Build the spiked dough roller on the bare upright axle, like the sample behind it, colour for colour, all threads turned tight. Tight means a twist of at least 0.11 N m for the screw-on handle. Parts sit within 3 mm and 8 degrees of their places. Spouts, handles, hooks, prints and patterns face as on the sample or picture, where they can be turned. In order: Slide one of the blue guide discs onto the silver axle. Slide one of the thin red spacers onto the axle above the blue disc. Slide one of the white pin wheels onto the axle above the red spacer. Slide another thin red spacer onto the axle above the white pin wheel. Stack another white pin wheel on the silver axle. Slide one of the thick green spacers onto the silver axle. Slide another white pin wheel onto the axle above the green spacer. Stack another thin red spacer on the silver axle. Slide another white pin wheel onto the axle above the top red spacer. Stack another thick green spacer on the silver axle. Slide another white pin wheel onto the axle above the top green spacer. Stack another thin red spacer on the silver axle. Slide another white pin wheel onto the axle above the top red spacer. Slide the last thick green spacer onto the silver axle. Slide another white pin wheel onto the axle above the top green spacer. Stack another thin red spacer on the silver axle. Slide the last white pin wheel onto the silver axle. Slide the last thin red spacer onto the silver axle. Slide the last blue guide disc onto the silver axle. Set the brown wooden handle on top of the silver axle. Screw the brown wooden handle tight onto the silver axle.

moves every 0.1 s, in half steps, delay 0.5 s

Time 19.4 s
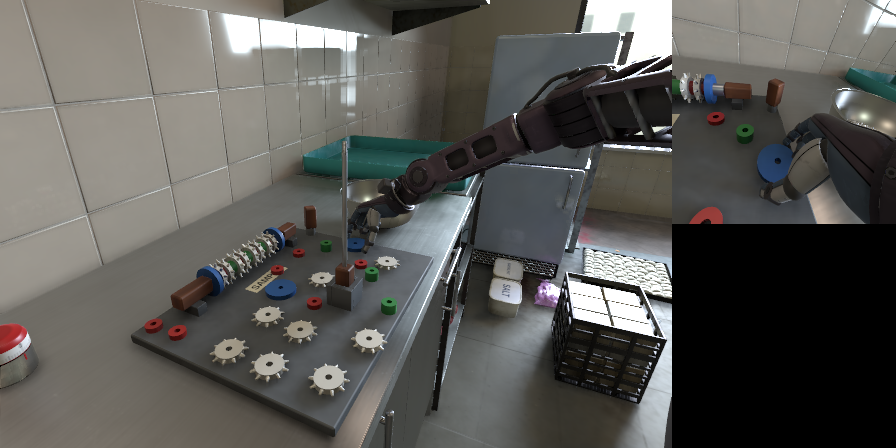C523 R512586422460589479453500588038t513504604i513574606m505536563r492534556l483533550e584514373

hold
Rt500505500i500496500
Rt500504500i500496500
Rt500504500i500496500
Rt500502500i500498500
Rt500508500i500493500m500500498r500500498l500500499
Rt500514499i501487499m500500497l500500498
R499488494t500515498i501485498r500500497
R499474494500498500500t500516498i501484498m500500497l500500498
R498450486500494500500t501516498i501484497m500500497r500500498l501500498
R500430474500486500500r500500498
R498414463500480500500m500500497r500500498l500500498
R497406455500474500500
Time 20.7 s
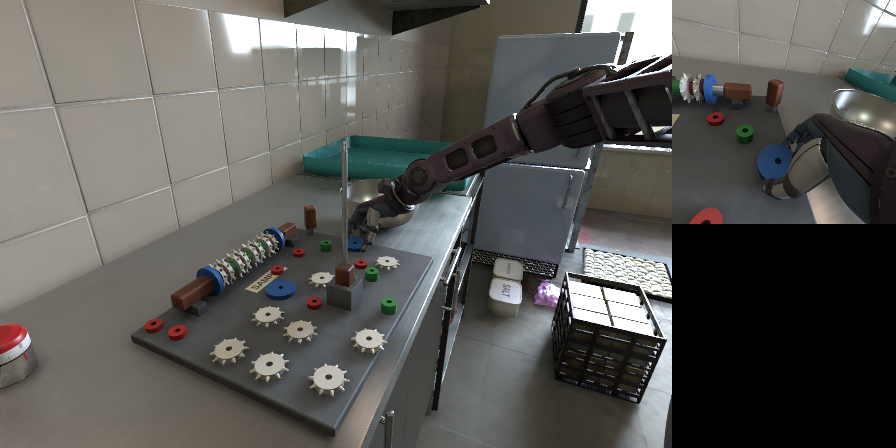C523 R512586422460589479453500588030t513510605i513568606m505536561r492534554l482533549e584514373

R496400449500472500500m500500497r500500498l500500498
R498402448500472500500
R497400445498472499500m500500498r500500498l500501498e530468490
R496402444497472500500e525470491
R494406442499474502500e518474493
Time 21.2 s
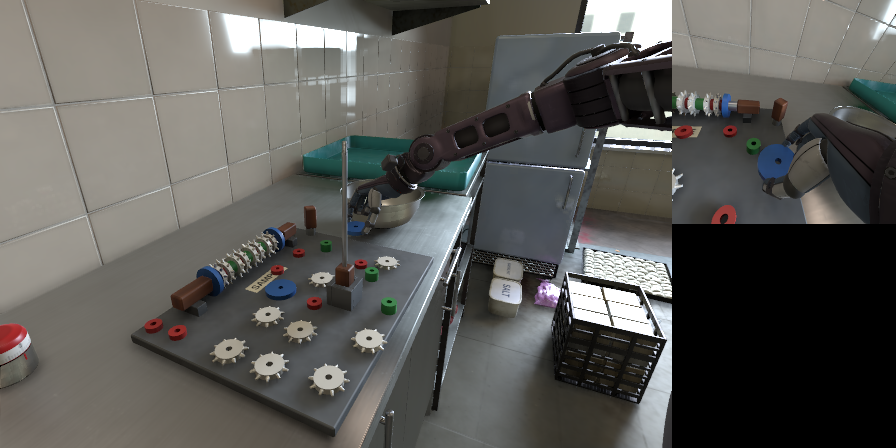C523 R512573418462589476446500584029t513510605i512568605m505537557r492533551l483533546e591507372

R494406439500474500500i502485498m500501499r500501499l500501499e515478494
R494408439498476499500e509476495
R493410437498478499500
R492420438500480500500
R491430443499482502500r499501499
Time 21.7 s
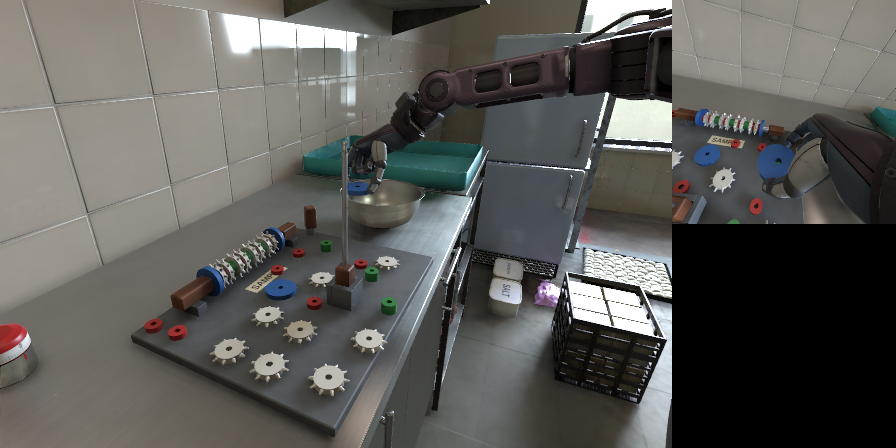C523 R512548405469589467427500569029t513510605i512568605m505537554r492533549l482534543e599499370

R492452451499486502500
R492472461498490499500
R494488475
hold
hold
